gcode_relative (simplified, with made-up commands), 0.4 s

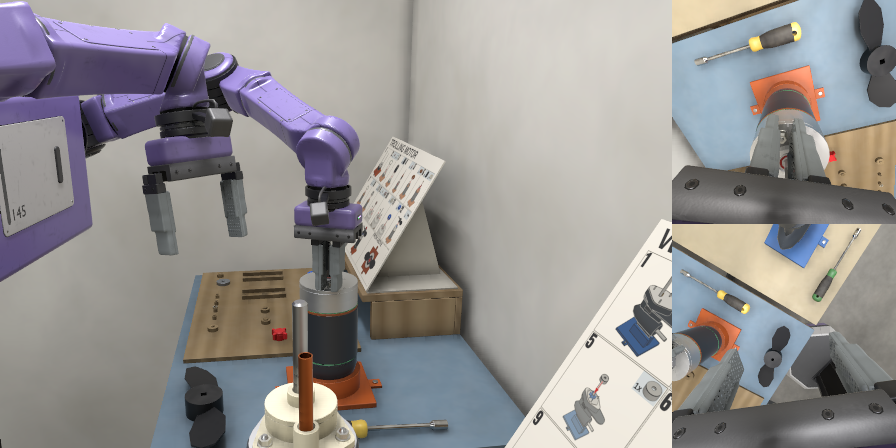R 413 -147 335, 13 -11 -98, -63 -77 0, 94. L 561 17 215, 1 0 -100, -96 28 0, 15. Base. Camera 598 -827 535, -3 97 -26, 100 3 0

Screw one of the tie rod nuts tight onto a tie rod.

T2 G91 G1 X7.7 Y3.2 Z0.5 A-0.5 B0.1 C45.3 S14.6
